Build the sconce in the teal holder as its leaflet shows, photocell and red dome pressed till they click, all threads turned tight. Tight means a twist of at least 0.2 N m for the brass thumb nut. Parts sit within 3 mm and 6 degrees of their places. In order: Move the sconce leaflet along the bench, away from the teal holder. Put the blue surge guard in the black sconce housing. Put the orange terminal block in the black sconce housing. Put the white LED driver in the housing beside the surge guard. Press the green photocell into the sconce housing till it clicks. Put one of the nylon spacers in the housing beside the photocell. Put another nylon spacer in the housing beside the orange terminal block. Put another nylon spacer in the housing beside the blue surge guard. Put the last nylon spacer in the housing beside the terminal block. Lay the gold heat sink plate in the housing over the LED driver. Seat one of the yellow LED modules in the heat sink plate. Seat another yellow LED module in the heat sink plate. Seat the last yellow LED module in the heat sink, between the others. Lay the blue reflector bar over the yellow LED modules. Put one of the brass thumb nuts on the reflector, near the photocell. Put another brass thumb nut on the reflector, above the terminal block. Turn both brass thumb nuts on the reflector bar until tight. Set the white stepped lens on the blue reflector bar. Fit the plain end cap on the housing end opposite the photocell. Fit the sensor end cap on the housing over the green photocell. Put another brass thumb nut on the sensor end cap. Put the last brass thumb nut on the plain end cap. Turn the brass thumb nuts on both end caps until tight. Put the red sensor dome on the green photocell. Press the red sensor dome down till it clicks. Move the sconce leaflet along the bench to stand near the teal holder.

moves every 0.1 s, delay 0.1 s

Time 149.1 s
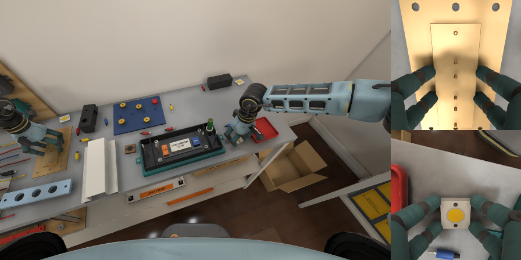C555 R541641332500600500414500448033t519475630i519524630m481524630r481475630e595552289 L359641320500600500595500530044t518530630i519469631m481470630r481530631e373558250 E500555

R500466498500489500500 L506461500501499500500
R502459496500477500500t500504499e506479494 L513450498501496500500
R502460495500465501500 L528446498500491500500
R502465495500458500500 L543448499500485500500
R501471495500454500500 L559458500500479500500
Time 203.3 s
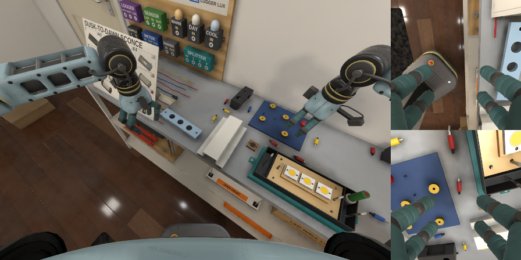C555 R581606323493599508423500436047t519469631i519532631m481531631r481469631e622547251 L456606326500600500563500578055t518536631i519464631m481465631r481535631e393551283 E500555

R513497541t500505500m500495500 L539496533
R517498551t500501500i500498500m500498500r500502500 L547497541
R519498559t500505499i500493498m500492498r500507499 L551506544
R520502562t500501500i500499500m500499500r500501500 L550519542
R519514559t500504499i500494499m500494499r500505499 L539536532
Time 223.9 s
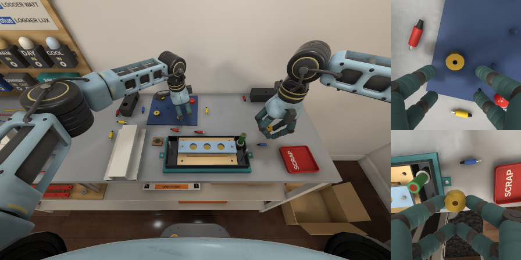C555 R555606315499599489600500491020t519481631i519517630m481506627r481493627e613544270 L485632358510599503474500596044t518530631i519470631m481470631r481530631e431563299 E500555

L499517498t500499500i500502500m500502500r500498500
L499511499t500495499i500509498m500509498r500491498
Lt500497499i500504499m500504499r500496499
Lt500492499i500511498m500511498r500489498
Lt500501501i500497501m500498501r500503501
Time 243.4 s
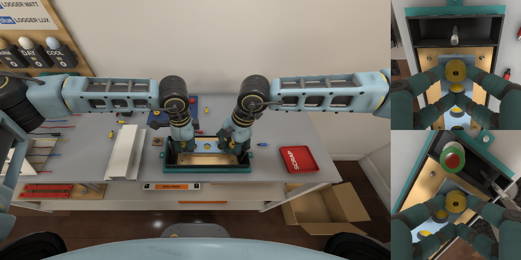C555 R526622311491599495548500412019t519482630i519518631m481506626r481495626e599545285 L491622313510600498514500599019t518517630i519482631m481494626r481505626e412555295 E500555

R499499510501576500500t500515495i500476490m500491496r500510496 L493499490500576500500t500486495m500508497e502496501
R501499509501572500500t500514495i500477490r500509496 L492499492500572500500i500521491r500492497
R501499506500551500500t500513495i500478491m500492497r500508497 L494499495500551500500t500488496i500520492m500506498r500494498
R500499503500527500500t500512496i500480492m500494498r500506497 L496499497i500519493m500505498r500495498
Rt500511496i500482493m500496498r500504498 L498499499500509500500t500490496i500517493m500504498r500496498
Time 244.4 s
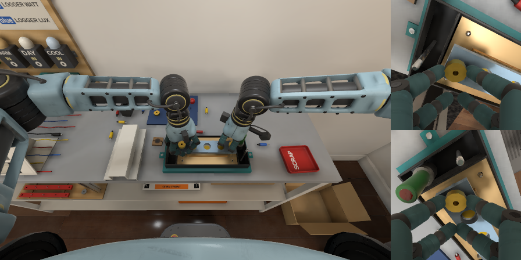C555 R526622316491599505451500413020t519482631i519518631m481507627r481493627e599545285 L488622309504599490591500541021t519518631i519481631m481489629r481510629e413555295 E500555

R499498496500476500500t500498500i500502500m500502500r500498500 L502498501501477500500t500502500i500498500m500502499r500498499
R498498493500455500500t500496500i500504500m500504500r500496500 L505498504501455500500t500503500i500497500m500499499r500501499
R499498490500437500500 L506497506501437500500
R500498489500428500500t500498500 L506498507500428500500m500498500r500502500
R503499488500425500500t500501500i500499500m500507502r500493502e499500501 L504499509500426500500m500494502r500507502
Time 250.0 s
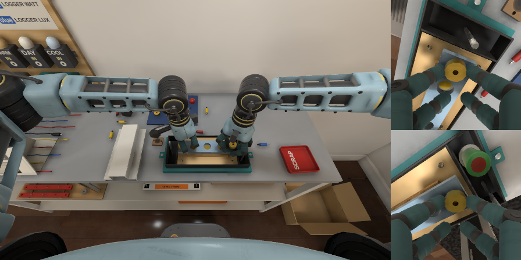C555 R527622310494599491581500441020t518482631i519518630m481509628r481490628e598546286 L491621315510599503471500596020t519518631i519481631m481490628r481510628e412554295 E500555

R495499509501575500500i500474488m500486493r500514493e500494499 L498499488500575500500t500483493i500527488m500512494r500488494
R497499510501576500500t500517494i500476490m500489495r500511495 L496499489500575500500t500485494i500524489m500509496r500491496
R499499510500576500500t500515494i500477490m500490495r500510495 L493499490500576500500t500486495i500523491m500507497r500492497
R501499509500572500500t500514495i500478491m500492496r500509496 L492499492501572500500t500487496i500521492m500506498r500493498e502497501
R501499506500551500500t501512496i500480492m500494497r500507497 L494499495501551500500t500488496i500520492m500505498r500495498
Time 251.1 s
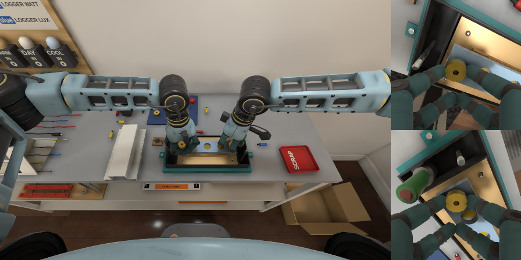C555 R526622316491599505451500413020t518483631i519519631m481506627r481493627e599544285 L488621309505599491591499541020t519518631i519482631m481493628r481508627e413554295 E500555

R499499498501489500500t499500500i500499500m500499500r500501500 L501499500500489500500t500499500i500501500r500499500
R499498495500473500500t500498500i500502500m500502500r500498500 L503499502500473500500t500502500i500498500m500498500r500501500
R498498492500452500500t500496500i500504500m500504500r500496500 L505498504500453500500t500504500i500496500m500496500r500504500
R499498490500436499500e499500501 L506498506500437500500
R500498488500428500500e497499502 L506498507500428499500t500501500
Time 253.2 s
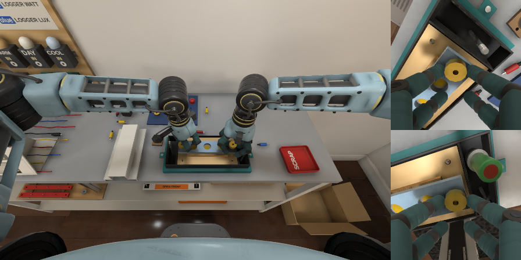C555 R528621309496599490594500466024t518480631i519520632m481518631r481482631e598546286 L490622316509599506445500583023t519519632i519480632m481482631r481518631e412554295 E500555

R492499507500574500500t500519492i500472486m500474487r500527486e501498499 L501500488500574500500t500485493i500525488m500520490r500480490
R494499508500576500500m500481489r500520489e501498499 L498499488500576500500t500487495i500522490m500512494r500488494
R496499510500576500500t500518493i500473487m500486493r500514493e499497500 L496499489500576500500t500489496i500519492m500505498r500495498
R499499510500576500500t500516494i500474488m500488494r500512494e499496500 L493499490501576500500i500518492m500504498r500496498
R501499509500571500500t500515494i500475489m500489495r500511494 L492499492501572500500t500490496m500503498r500497498
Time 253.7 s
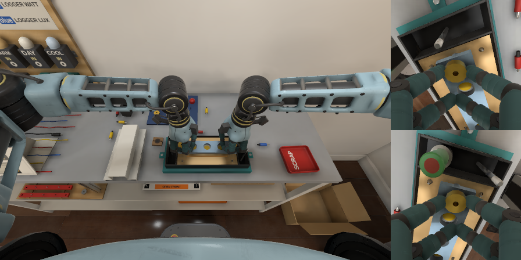C555 R526622313490599498516500401019t518482630i519518631m481506626r481495626e599545285 L490622311509599495546500589019t519517630i519482631m481494626r481506626e412554295 E500555

R501499507501551500500t500514495i500477490m500490496r500510495 L494499494500551500500i500517493
R501499503501527500500m500491496r500509496 L496499497500527500500m500503499r500497499
Rt500513496i500478491m500492496r500508496 Lt500488496i500519492m500505498r500495498
Rt500512496i500479492m500493497r500507497 Lt500487495i500520491m500507497r500493497
Rt500511496i500481492m500494497r500506497 Li500521491
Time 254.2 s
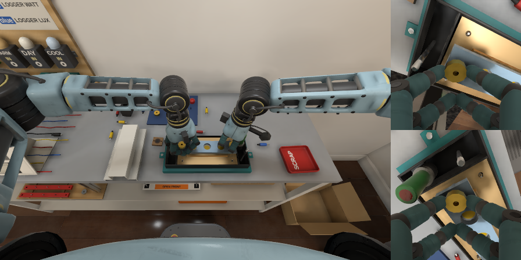C555 R526622316491599505451500413019t518483630i519518631m481506627r481494627e599544285 L488622309505599491591500540020t519518630i519482631m481494627r481507626e413554295 E500555

Rt500510497i500482493m500496498r500505498 Li500520491r500494497
Rt500509498i500483494m500497499r500503499
Rt500508497i500484494m500498499 Lt499488496i500520492m500505498
Rt500508498i500485495r500502499
Rt500506498i500487496m500500501r500500499
Ri500488496m500501500r500499500
Rt500505498i500489496m500501500 Li500519492r500496498
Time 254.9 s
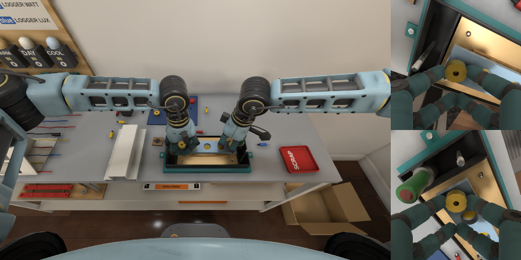C555 R526622316491599506451500413020t518482631i519519631m481507627r481493627e599544285 L488622309505599491591499541020t518518630i519482631m481494627r481506626e413554295 E500555

Ri500490497m500502501r500499501
Ri500489497
Rt500507498i500486495m500498499r500502499
R499499499500495500500t500503499i500493498m500498499r500501499 L500498500500495500500t500494498i500509497m500502499r500498499
R498499498500486500500t500499500i500500499m500499500 L501498501500487500500t500501500i500501500m500499500r500499500
R498498495500469500500t500498500i500502500m500503500r500497500 L503497502500471500500t500502500i500498500m500498500r500502500
R498498492500450500500t500496500i500504500m500505500r500495501 L505497504500452500500t500503500i500497500m500497500r500503500
R500498489500435500500 L506497506500436500500
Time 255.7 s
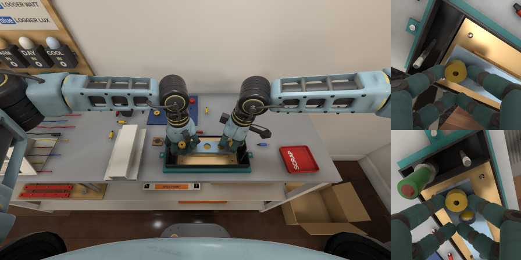C555 R526622315490599504465500407024t518481631i519521631m481508628r481492627e599544285 L489622310506599491585500553023t518520631i519480631m481492627r481507627e413554295 E500555

R501498489500428500500e499501501 L506498508500428500500t500501500
R504499489500425500500t500501500i500499500m500507502r500493502e497500502 L503499509500425500500t500499500i500500499m500494502r500505502
R505500490500424500500t500501500m500508502r500492502 L501500509500424499500t500500501i500501500m500492503r500507503
R507501491500424500500m500507502r500492502 L498501509500424499500t500500501m500493502e500498500
R508501492500424500500m500505502 L496502509500424500500t500501500r500504501e501497501
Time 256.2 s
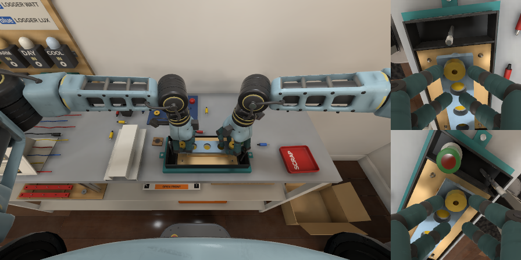C555 R527621311492599494561500421028t518479631i519522631m481517629r481484629e599545285 L491621314511599500500500600026t518521631i519478631m481487628r481513628e412554295 E500555

R508501495500438500500t500499500r500496501 L496501508500438500500t500500499
R505501497500462500500 L498500504500462500500
hold
R500500499500495500500
R500499499 L499500499500499500500i500499500m500498501r500502501
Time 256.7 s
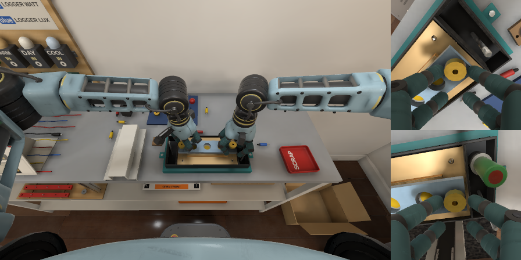C555 R529622309498599490599500487028t518478631i519522631m481522631r481479631e598546286 L490622317508599508430500571026t518521630i519479631m481483629r481517629e412553295 E500555

Lt500501501m500497501r500504501
Lm500496502
Lm500497501r500503501
Lr500502501
Lr500502501
L500500499m500499500
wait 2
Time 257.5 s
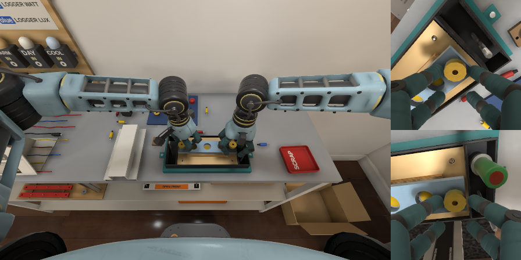C555 R530622309498599489599500488028t518478631i519522631m481522631r481478631e598546286 L490622317507599508429500570028t518522631i519478631m481479631r481522631e412553295 E500555

R498499499500510500500t500504500i500495500m500495500r500504500 L501500498500509500500t500494500i500505500m500505500r500495500
R496499500500522500500 L502499496500520500500
R494500501500542500500t500504500r500504500 L503499493500540500500i500505500
R492500503500558500500t500503499i500493497m500494498r500505498e499497500 L503499491500557500500t500493497i500511496m500509497r500490496
R492500505500570500500t500511496i500481492m500483493r500516494 L502500489500569500500t500486494i500522491m500518492r500481492
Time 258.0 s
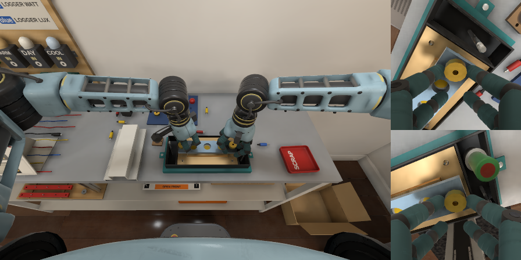C555 R528622309495599490591500458023t518480631i519519632m481517631r481482631e598546286 L490622316509599505452500588023t518519632i519480632m481483631r481517631e412554295 E500555

R492499507500574500500t500518492i500471485m500474486r500525487 L501500488500574500500t500486494i500522490m500517492r500482492
R494499508500575500500 L498499488501576500500i500521491m500511495r500489495
R496499509500576500500t500518493i500472486m500486493r500515493 L496499489501576500500t500488496i500518493m500505498r500495498
R499499510500576500500t500516494i500473487m500488494r500513494e499496500 L493499490500576500500t500490496i500516494m500503499r500497499e502498501
R501499510500572500500i500474488r500512494 L492499492500571500500t500491497i500515495m500502500r500499500e504497501
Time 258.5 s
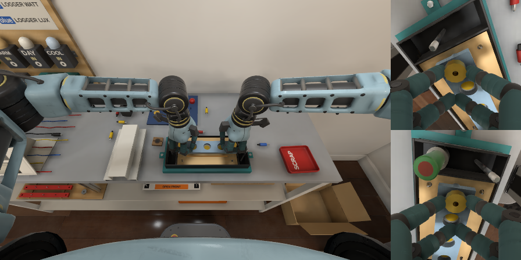C555 R525622313489599499505500400019t518482630i519517631m481505626r481494626e599545285 L490622311509599495556499583020t518517631i519481631m481493627r481506627e412555295 E500555

R501499507500551500500t501515495i500475489m500489495r500511495 L494499495500551500500i500514495m500501500r500499500
Rt501514495i500476489m500491495r500510495 L496499497t500492498i500513496r500499500
Rt500513496i500477490m500492496r500509496 L498499498500509500500i500512496m500500501r500501500
Rt500512496i500478491m500493497r500507497 L499499499t500495499i500509498m500496502r500504502
Rt500511496i500479492m500494497r500506497 Lt500496499i500506498m500494502r500506502
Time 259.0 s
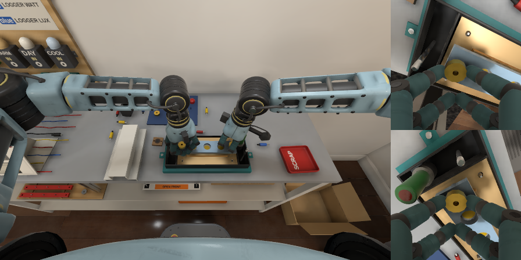C555 R526622316490599505451500413019t519482630i519518631m481505627r481494627e599544285 L488622309505599491591500541020t518518631i519481631m481492628r481507628e413554295 E500555

Rt500510497i500481493m500495498r500505498
R499499498500494499500t500505499i500490497m500497499r500503499 L500500500500494500500t500498499i500503499m500499500r500501500
R499498497500483499500t499500500i500499500m500499500r500501500 L502499500500485500500t500499500i500501500m500504499r500497499
R498498495500466500500t500498500i500502500m500502500r500498500 L504498502500468500500t500502500i500498500m500502499r500499499
R498497492500447500500t500496500i500503500m500504500r500496500 L505497504501449500500t500504500i500496500m500498500r500502500
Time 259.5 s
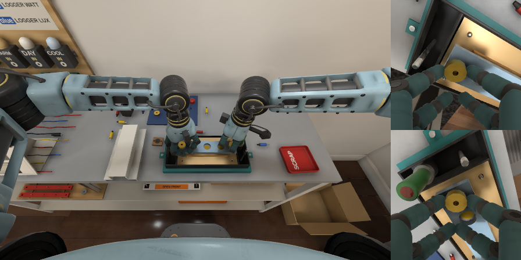C555 R526622315491599504461500408022t518481631i519520632m481506628r481493628e598544285 L489622310505599491587500550023t518519631i519480632m481489629r481510629e413554295 E500555

R500498489500434500500 L506498507500434500500t500504500r500503500
R502498488501427500500t500499500i500501499m500502500e498501501 L505498508500427499500t500502500m500495500r500504500
R504499489500425500500t500501500m500507501r500494501 L503499509500425499500i500501500m500493501r500507501
R505500490500424500500t500501500m500509502r500492502 L501500509500425499500m500493502r500507502e500497501
R507501492500424500500m500509503r500492503 L498501509500424500500m500494502r500507502
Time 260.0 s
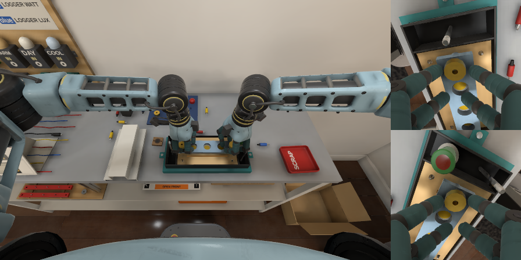C555 R526621311491599495555500416027t519479631i519522631m481512628r481487628e599545285 L491621313511599500508499600029t518523631i519477632m481484629r481516629e412554295 E500555

R509502493500424500500t500499500m500507502r500494502 L496501509500424500500m500496501
R508501495500438500500r500496501 L496501507500438500500
R505500497500462500500m500503501 L497501504500462499500
Lm500499500
L499500500500495500500r500501500
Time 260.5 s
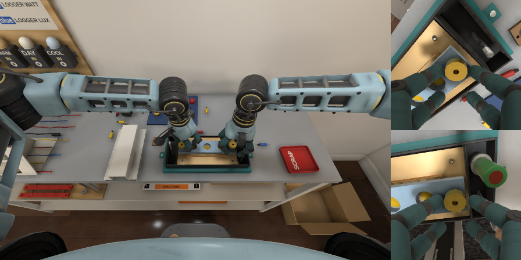C555 R530622309499599490599500489028t519478631i519522631m481521631r481479630e598546286 L490622317508599508428500570028t518523631i519478632m481479631r481521631e412554295 E500555

R500500499500499500500 L499499499
Rm500501500r500499500
hold
R499499499500502500500t500504500i500496500m500495500r500504500 L500500499500502500500t500494499i500506499m500504500r500496500
R498499499500512500500m500495500r500504500 L501500498500511500500
R496499500500525500500t500502500i500496500 L502500496500523500500t500495500m500504500r500496500
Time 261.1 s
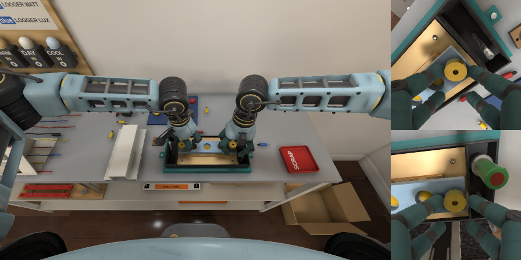C555 R530622309499599490599500490025t519479631i519520631m481520631r481480630e598547286 L490622317507599508427500569023t518520631i519480631m481480631r481520631e412554295 E500555

R494500501500544500500t500503499i500496499m500496499r500503499e499497500 L503499493500542500500t500497499i500507498m500505499r500495499
R492500503500560500500t500511496i500484494m500485494r500515495 L503499491500559500500t500489496i500519493m500516494r500484494
R491500505500570500500t500519492i500473487m500475487r500525488 L502500489500570500500t500482492i500529486m500525488r500475488
R492499507500574500500t500520491i500471485m500475486r500525487 L500500488500574500500t500483493i500527487m500520490r500481490e501498501
R494499508500575500500t500520492m500483491r500516491 L498499488501575500500t500486494i500524489m500508495r500492495
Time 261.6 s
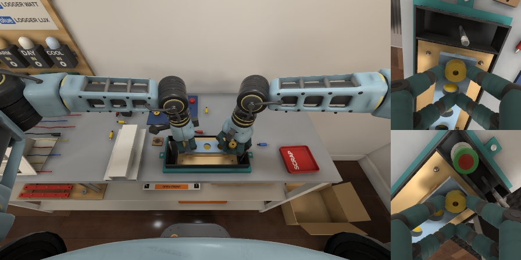C555 R527622311492599493566500425019t518482630i519517630m481505626r481494626e598546285 L491622314510599501492500600019t518517630i519482631m481494626r481506626e412554295 E500555

R497499509500576500500t500518493i500473487m500486493r500514493 L496499489501576500500t500488495i500521491m500505497r500495497
R499499510500576500500t500517494i500474488m500487494r500513494e499496500 L493499490501576500500t500489496i500519492m500504498r500497498
R501499510500572500500t500516494i500475489m500488494r500512494e497494501 L492499492500572500500i500518493m500503499r500497499
R501499507500551500500t500515495i500477490m500490495r500510495e498495501 L493499495500551500500t500489496i500519492
R501499503501527500500t500513495i500478491m500492496r500509496 L496499497500527500500m500504498
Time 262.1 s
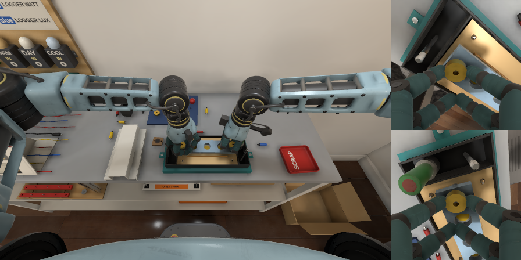C555 R526622315490599503464500407019t518483630i519518631m481505627r481494627e599545285 L489622310506599492585499553020t518518630i519482631m481494626r481507626e413554295 E500555

Rt500512496i500480492m500493497r500507497
Rt500511497i500481493m500495498r500505498
R499499499t500510497i500483494m500496498r500504498
Rt500509497i500484494m500497498r500503498
R499499499500498500500t500505498i500492497m500499499r500502499 L500499500500498500500t500495498i500510497m500502499r500498499
R499499499500494500500t500500499i500499500m500499500r500501500 L500499500500494500500t500501500i500501500m500499500r500499500
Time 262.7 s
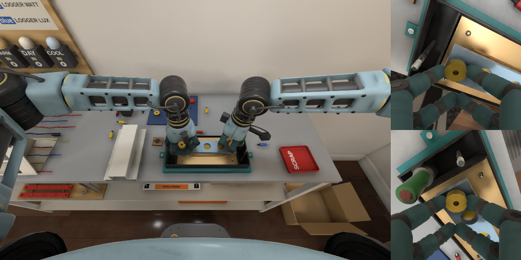C555 R526622316491599505451500413020t518482631i519518631m481506627r481493627e599544285 L488622309505599491591500541020t518518630i519482631m481494626r481507627e413554295 E500555

R499499497500480500500t500498500i500502500m500502500r500498500 L502498502500480500500t500502500i500498500m500498500r500502500
R498498494500459500500t500496500i500504500m500504500r500496500 L504498503500459500500t500503500i500497500m500497500r500504500
R499497491500441500500 L506498505500441500500r500503500
R500497489500431500500t500498500 L506498507500432500500t500501500
R502498488500429500500t500501500i500499500m500508502r500493502e497502502 L505498508500429500500t500499500m500496501r500504501
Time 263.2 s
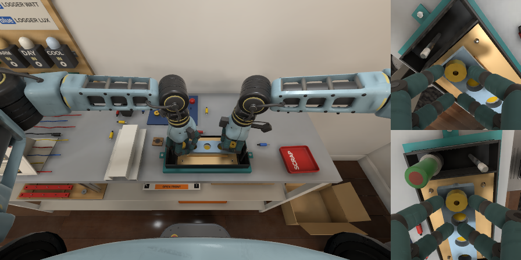C555 R526621314489599500499500400028t518478631i519523631m481509627r481489627e599545285 L490622311508599494561500579027t518521630i519479631m481491627r481510627e412554295 E500555

R504500489500428500500t500501500i500499500m500509503r500491503e498502502 L502499509500428500500t500500501m500492503r500507503
R505501491500428500500t500500501m500509503r500492503e496500503 L500501509500428499500m500492503r500508503
R507502492500427500500m500506502r500494502 L498502509500428499500t500501500m500493502r500507502
R506502494500440500500t500499500m500504501 L497502507500440499500m500495502r500505502
R504501496500463500500 L498500504500463500500m500496502
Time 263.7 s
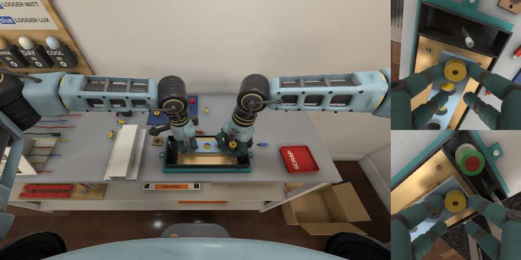C555 R528622310495599491587500450028t518478631i519522631m481519630r481480631e598545285 L490622315510599504461500592027t518522631i519478631m481482629r481518630e412554295 E500555

L499500501500484500500m500497501r500503501
Rm500501500r500499500
R500499499
Lm500499500
Rt500504500i500495500m500496500r500505500 Lt500496500i500505499m500504500r500496500
R499499499500504500500 L500499499500504500500i500505499e501497501
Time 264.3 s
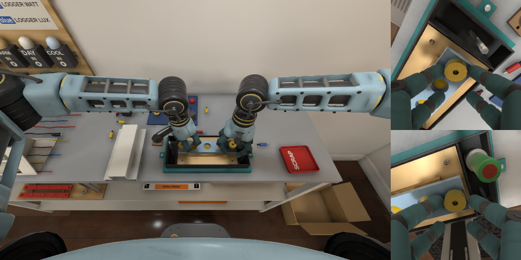C555 R529622309497599490595500470028t518478631i519522631m481521631r481479631e598546286 L490622316509599506441500581027t518522631i519478631m481479631r481521631e412554295 E500555

R498499500500511500500t500504500 L500499498500511501500t500496500i500505500m500504500r500496500e500496500
R496500501500530500500t500504499i500494498m500495499r500505498 L501499495500530501500t500497499i500507498m500505498r500495498
R494500503501550500500t500511495i500482492m500484493r500516493 L501499492500550501500t500490495i500519492m500516493r500484493
R493500505501565500500t500518492i500472486m500475487r500525487e500497499 L501499490500565500500t500483492i500529485m500525487r500475487
R493499507500571500500m500479489 L499499489500571500500
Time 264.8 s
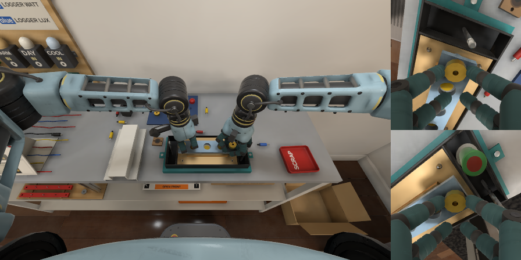C555 R527622310493599492577500436020t518482630i519517630m481509627r481492627e598546286 L491622315510599503476500597020t518518630i519481631m481491627r481509627e412553295 E500555

R495499508500572500500t501518493i500473487m500486493r500514493 L497499489500572500500t500482493i500530485m500515492r500485492
R497499509500573500500m500487494r500513494 L495499489500573500500t500483493i500529486m500514493r500486493
R499499510500572500500t501517494i500474488 L493499491500573500500t500483494m500513494r500487494e503498501
R501499509500569500500t500516494i500475489m500488494r500512494 L492499492500569500500t500484494i500527487
R502499506500549500500t500515495i500476490m500489495r500510495 L494499495500548500500i500526488m500512494r500488494
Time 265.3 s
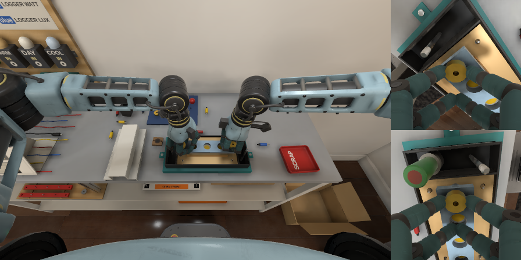C555 R526622314490599502482500402019t519483630i519518630m481506627r481495627e599545285 L489622310507599492574500568019t518517630i519482631m481495626r481505626e413554295 E500555

R501499503t500513495i500477490m500491495r500509495 L496499497500525500500t500485495i500525489m500511495r500489495
Rt500512496i500479492m500493497r500507497 Lt500486495i500523490m500509496r500491496
Rt500511496i500481492m500494497r500506497 L499499499500502500500t500487495m500508496r500492496
Rt500510497i500482493m500495498r500505498 Lt500487496i500520492m500507497r500493497
Rm500496498r500504498 Lt500488496i500519492m500505497r500494497
Rt500509497i500483493r500503498 Lt500489497i500518493m500505498r500495498
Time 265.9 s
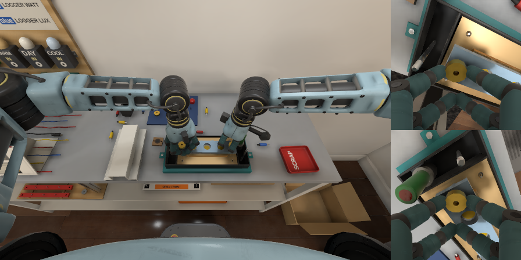C555 R526622316491599505451500413020t518482630i519518631m481507627r481494627e599545285 L488622309504599490591500541019t518518630i519482631m481494627r481506627e413554295 E500555

R500499499500498500500t500505498i500491497m500498499r500502499 L500499499500498500500t500494498i500509497m500502499r500498499
R499499499500495500500t500500499i500501500m500499500r500501500 L500499500500494500500t500500499i500501500m500501500r500499500
R499498497500481500500t500498500i500502500m500502500r500498500 L502498501500480500500t500502500i500498500m500498500r500502500
R498498493501459500500t500496500i500503500m500504500r500497500 L504497503501459500500t500503500i500497500m500497500r500503500
R499497490501441500500t500497500m500503500r500497500e499500500 L506497505501441500500r500503500
R500498488500431500500t500499500e498499501 L506498507500432500500m500498500
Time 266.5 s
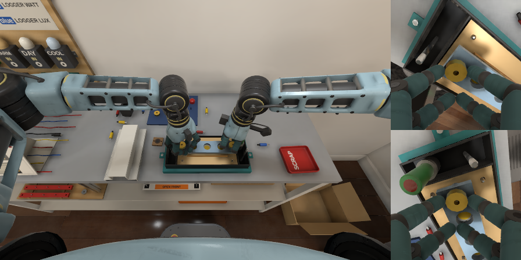C555 R526622315490599502479500402027t518479630i519522631m481509627r481492627e599545285 L489622310507599492575500566026t518521631i519479631m481491627r481508627e413554295 E500555

R502499489500429500500i500499500m500506502r500493502 L504499508500429500500t500499500m500494501r500506501
R504500490500428500500i500499500m500509503r500491503 L502499509500428500500t500499500m500491502r500509502
R506501491500428500500t500500501i500499500m500509503r500490503 L500500509500427500500t500500501m500491503r500509503e501498501
R507501492500427500500t500499501i500501500m500507502r500493502 L498501509500427500500m500493502r500507502e502497500
R506501494500440500500i500501500r500495501 L498502507500440500500t500501500e502497501
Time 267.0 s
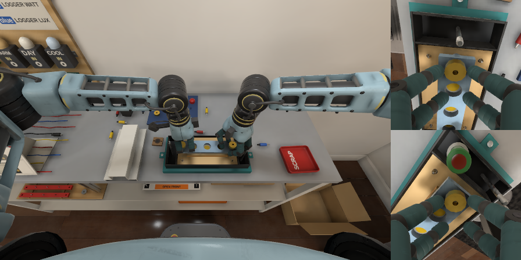C555 R527622310493599492574500433027t518479631i519521631m481518630r481482630e599546285 L491622314510599502480500598026t518521631i519478631m481482630r481518630e412553295 E500555

R504501496500463500500 L498501504500463500500m500497501r500503501
Rm500502500
Lm500498501
Lr500501500
Lr500501500
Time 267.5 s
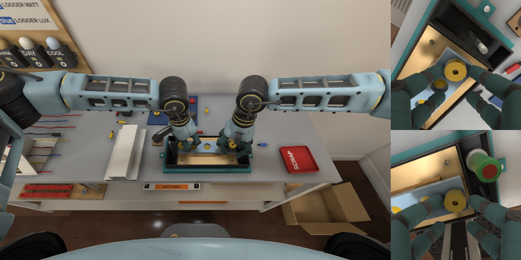C555 R529622309497599490595500470028t518478631i519522631m481522631r481479631e598546286 L490622316508600506441500581027t518522631i519478631m481478631r481521631e413553295 E500555

Rt500505500i500495500m500496500r500504500 Lt500496500i500505500m500505500r500495500
R499499499500504500500 L500500499500504500500r500495500
R498499500500511500500t500502500i500495500m500496500r500504500 L500500498500511500500t500496500i500502500
R496499501500530500500t500505498i500494498m500495498r500505498 L501500495500531500500t500497499i500507498m500506498r500495498
R494500503500550500500t500512495i500483493m500485494r500516494 L502500492500551500500t500490496i500519492m500516493r500484493
R493500505500565500500t500519492i500473487m500476488r500524488e500497499 L502500490500565500500t500483492i500529486m500525487r500475487
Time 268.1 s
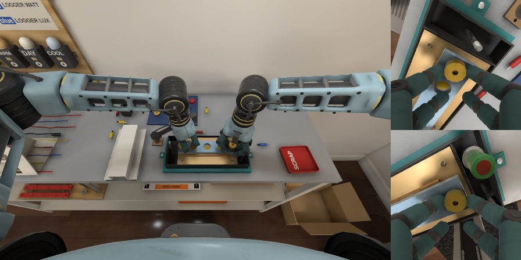C555 R528622310495599491587500452022t518481631i519519631m481516630r481484630e598546286 L490622315509600504459500591021t518518631i519481631m481485630r481515630e413553295 E500555

R493499507500571500500 L500499489500570500500t500485493i500527487m500519490r500481490
R495499508500572500500t500518493i500474488m500488494r500512494 L498499489500572499500t500485494i500527488m500512494r500488494
R497499509500572500500t500516494i500476489m500490496r500510496 L495499489500573499500t500486495i500525489m500511495r500489495e501499500
R500499510500572500500t500515494i500477490m500491496r500509496 L493499490500573500500r500490495
R501499509500569500500t500514495i500478491m500492497r500507497 L492499492500569500500m500510495r500490495
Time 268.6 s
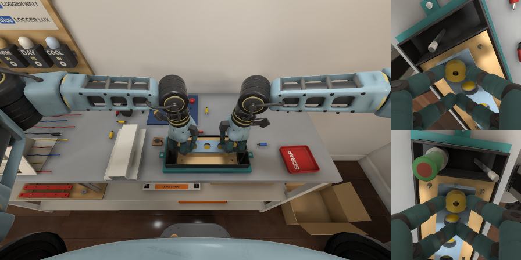C555 R525622313489599500503500400019t518483630i519518631m481506626r481495626e599545285 L490622311509599494558500582019t518517630i519482631m481494627r481506626e412554295 E500555

R501499506500549500500t501513495i500480492m500494497r500506497 L494499495500549500500t500486495i500523490m500509495r500491496
R501499503500526500500t501512496i500481492m500495498r500505498 Lt500487495i500521491m500508496r500492496
Rt500511496i500482493m500496498r500504498 Lt500487496i500520492m500507497r500493497
Rt500510497i500483494m500497499r500503499 Lt500488496
Rr500502499 Lr500494497
